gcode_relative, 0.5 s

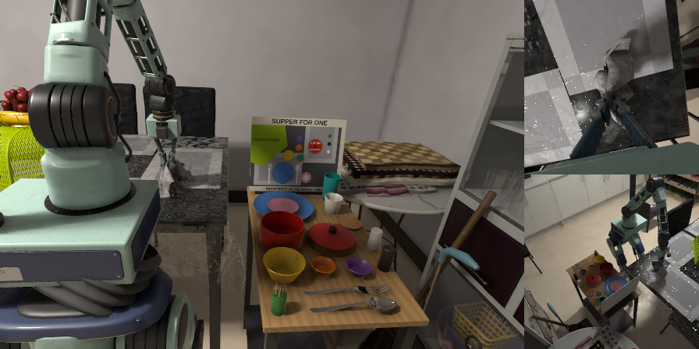R 473 -50 834, 9 0 -100, 0 -100 0, 7. Base. Camera -494 -247 1248, 91 -12 -41, -10 -99 6

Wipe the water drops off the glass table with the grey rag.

G91 G1 X61.2 Y101.1 Z-5.0 A-0.1 B-7.0 C0.1 S4.2
